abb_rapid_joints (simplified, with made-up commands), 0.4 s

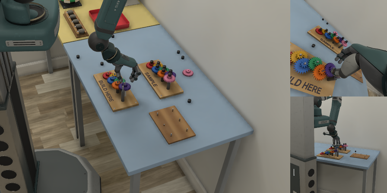R joints -8 66 135 -58 -2, 400 63 101, 0 -2 -100, 99 16 0, 28, tips 15 25 124, 24 68 125, 6 68 125. Torso joints 825. Base. Camera 280 -1133 1096, 12 73 -67, 99 -12 6
MoveAbsJ [-8.2,65.7,135.3,-58.1,-1.6], v10, fine, tool0;
g_MoveTo 28.2;
Set_thumb [15.1,24.9,123.8];
Set_index [23.7,67.9,125.2];
Set_middle [6.0,68.3,125.2];
Set_torso [825.0];
Set_base [0.0,0.0,0.0];

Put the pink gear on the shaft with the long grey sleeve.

MoveAbsJ [-10.5,59.3,126.7,-43.0,-1.3], v200, fine, tool0;
g_MoveTo 29.4;
Set_thumb [15.3,24.3,123.9];
Set_index [23.7,69.0,125.2];
Set_middle [6.0,68.6,125.1];
